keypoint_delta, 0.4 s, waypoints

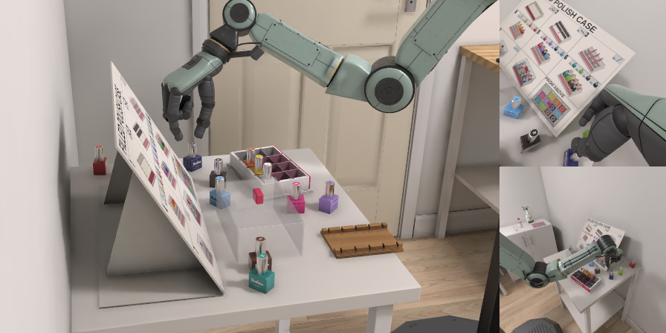R -118 532 1325, -2 100 -10, -87 -7 -49, 13, tips 20 33 149, 21 79 150, 8 52 89, -13 48 80. Base. Camera 632, 1 42 91, 100 -2 0

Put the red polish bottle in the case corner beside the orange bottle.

R351503521483499470467492493t501500501i500500500m500500500r500500500 B500500500
